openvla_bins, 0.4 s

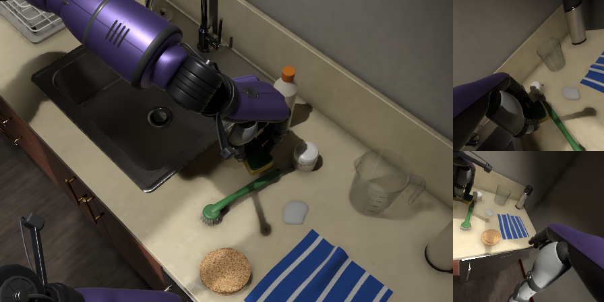R -126 322 849, -2 54 84, 100 1 2, 168, tips 26 -18 216, 37 182 218, 7 183 219, -22 184 213, -49 181 180. L 72 -9 1204, -4 53 85, -86 41 -29, 41, tips 27 -44 218, 37 -112 220, 7 -111 220, -22 -106 213, -48 -108 191. Camera 2021, 2 -54 -84

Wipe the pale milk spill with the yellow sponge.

128 128 128 128 128 128 255 128 128 128 128 128 128 128 128 128 128 128 128 128 128 128 157 178 98 127 160 177 40 128 128 128 128 128 128 128 128 128 128 128 128 128 128 128
